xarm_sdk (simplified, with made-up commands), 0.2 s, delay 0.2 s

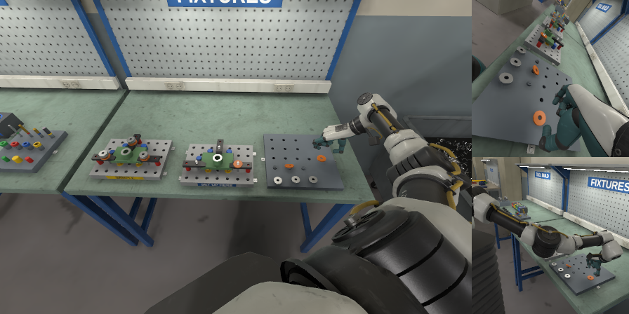R 341 -628 928, 1 1 -100, 72 70 1, 29, tips 16 17 107, 16 77 108, 6 43 75, -10 40 66, -22 39 59. Base. Head -30 50. Camera 58 -46 1535, 56 -32 -77, -50 -87 0
arm.set_servo_cartesian([340.7, -627.8, 927.7, 179.4, -0.1, 134.3])
arm.set_gripper_position(254)
arm.move_thumb(16.1, 16.7, 106.7)
arm.move_index(16.0, 77.3, 107.6)
arm.move_middle(6.2, 43.4, 74.5)
arm.move_ring(-9.6, 40.0, 65.8)
arm.move_little(-21.6, 39.0, 59.3)
base.move(0.0, 0.0, 0.0)
head.move(-29.9, 49.9)

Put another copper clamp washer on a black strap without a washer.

arm.set_servo_cartesian([341.3, -627.0, 915.8, 179.5, 0.1, 134.7])
arm.move_thumb(15.8, 16.2, 106.3)
arm.move_index(15.9, 77.0, 107.0)
arm.move_middle(6.3, 43.5, 73.8)
arm.move_ring(-9.6, 40.0, 65.9)
arm.move_little(-21.4, 39.0, 59.4)
base.move(0.0, 0.1, 0.0)
